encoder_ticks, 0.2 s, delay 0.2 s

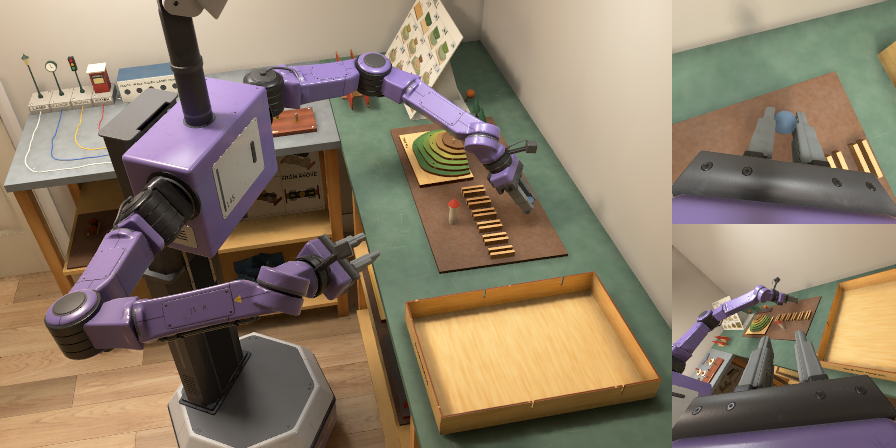R joints 129 81 64 109 141 59 -52, 505 -215 1215, 32 90 -30, 81 -42 -40, 30. L joints 84 50 82 71 57 50 19, 720 358 921, 62 1 -79, 1 -100 0, 25. Torso joints 770. Base. Camera 832 -1015 2053, -32 67 -67, 92 38 -6
3512,2973,2772,3294,3652,2717,1460,30,3005,2618,2981,2861,2700,2615,2268,25,770,0,0,2048

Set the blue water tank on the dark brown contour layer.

3513,2973,2772,3294,3651,2717,1461,30,3066,2860,2951,3129,2585,2696,2391,0,770,0,0,2048
